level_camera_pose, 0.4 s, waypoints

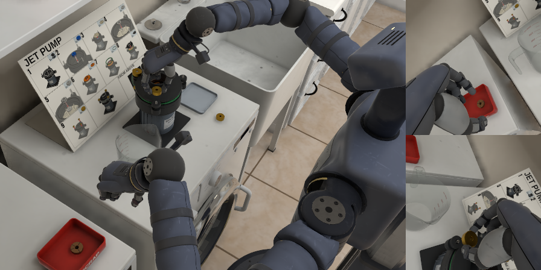R -34 841 889, 0 100 0, -96 0 -27, 11, tips 15 29 124, 15 65 125, 7 45 62, -10 43 56, -22 41 51. L -83 843 550, 0 100 0, 87 0 -49, 25, tips 14 -19 125, 15 -74 125, 7 -43 74, -10 -40 66, -22 -39 60. Base. Camera 1059, 8 75 66, 99 -11 0
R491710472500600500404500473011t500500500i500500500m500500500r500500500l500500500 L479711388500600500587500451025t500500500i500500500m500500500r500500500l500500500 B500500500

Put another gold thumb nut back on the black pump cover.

R491710472500600500404500473000t502517495i502484495r500499500 L479711388500600500587500451026
